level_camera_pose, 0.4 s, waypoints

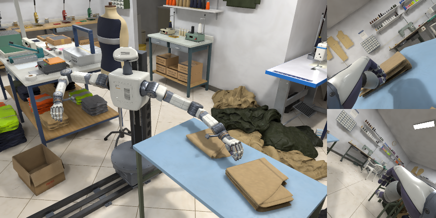R -710 893 1570, 19 74 -64, 21 -67 -71, 20, tips 15 29 124, 21 64 125, 4 65 125, -13 65 122, -27 67 109. L 417 952 1214, 27 74 -61, -30 67 68, 0, tips 15 -43 124, 22 -53 126, 4 -51 125, -13 -51 122, -27 -53 109. Base. Camera 1725, 0 46 89, 100 0 0
R322723643519574436521433429020t500500500i500500500m500500500r500500500l500500500 L604738554527574439470567568000t500500500i500500500m500500500r500500500l500500500 B500500500

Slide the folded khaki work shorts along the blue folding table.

L604744548526574438472567569000t500498499i500502499m500501500
